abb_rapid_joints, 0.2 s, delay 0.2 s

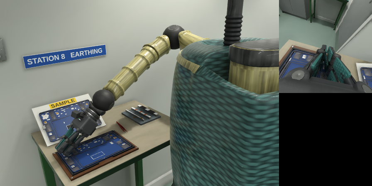R joints 105 -11 73 112 65 17 38, 313 488 853, -25 75 -61, 95 32 0, 6. Torso joints 519. Camera -479 442 1337, 89 -29 -35, -32 -95 -4
MoveAbsJ [105.1,-11.5,72.7,112.0,65.0,16.7,37.8], vmax, fine, tool0;
g_MoveTo 5.8;
Set_torso [519.2];

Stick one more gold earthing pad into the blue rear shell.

MoveAbsJ [103.4,-11.5,72.4,112.0,63.2,17.5,38.2], vmax, fine, tool0;
g_MoveTo 3.6;
